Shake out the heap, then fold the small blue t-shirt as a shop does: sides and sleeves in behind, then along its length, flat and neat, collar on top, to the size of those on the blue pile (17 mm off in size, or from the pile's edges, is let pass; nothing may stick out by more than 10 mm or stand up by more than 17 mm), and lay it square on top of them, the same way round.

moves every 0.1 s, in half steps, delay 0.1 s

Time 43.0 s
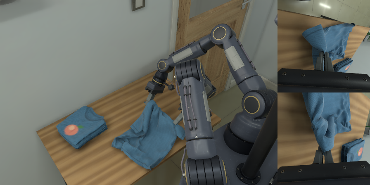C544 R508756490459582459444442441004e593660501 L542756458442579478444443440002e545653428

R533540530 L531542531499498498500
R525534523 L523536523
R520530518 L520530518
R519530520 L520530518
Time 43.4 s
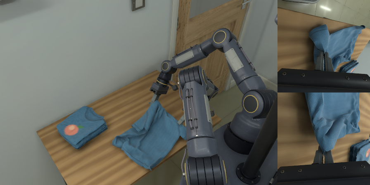C544 R514764496460582458444442441004e596667504 L548764464443579477444443440002e549663432

R519530520 L521530520
R521528520 L519530520
R522528518 L520530518
R518528517 L518528517
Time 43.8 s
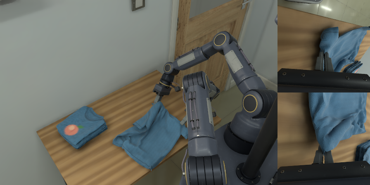C544 R518770500460581458444442441004e597670505 L552770468443579477444443440002e552670434

R512518509 L512516509
R504504501 L504504501
L501498498
hold
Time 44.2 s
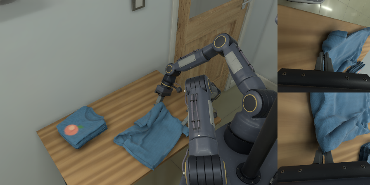C544 R520773502460582458444442441004e598674506 L554773470443579477444443440002e555675434

R501498498500498500500
hold
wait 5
R501496498500500500536 L501496498500500500538
R501494498
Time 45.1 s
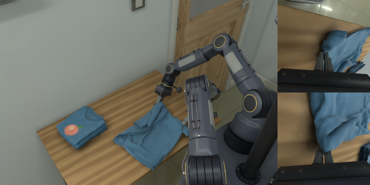C544 R520773502461582457444442441004e598674506 L554773470443579477444443440002e555675434

R499492498 L501494498
R499492498 L501494498
R501492498 L501490498
R504486501 L504486499
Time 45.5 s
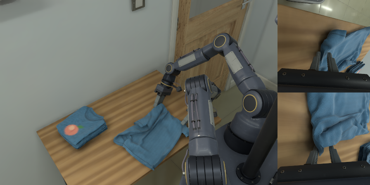C544 R520772502461582457444442441036e598673506 L554772471443579477444443440025e555674434

R511470507 L516472502
R518452517 L525454507
R525434523e532462496 L534436511
R525428523e535460495 L536430512
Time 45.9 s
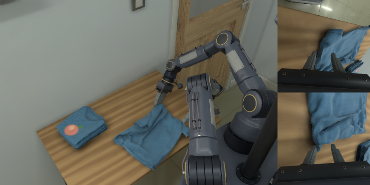C544 R522765505461582457444442441040e603667505 L557765472443579478444443440040e557670433

R517450515 L523452506
L508480500
hold
hold
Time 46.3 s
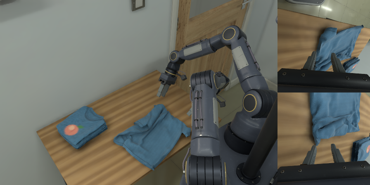C544 R525757508461582457444442441040e605663505 L562757473443579477444443440040e559667432

hold
hold
R501498496
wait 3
R508492494505500497500 L470492475504500493500
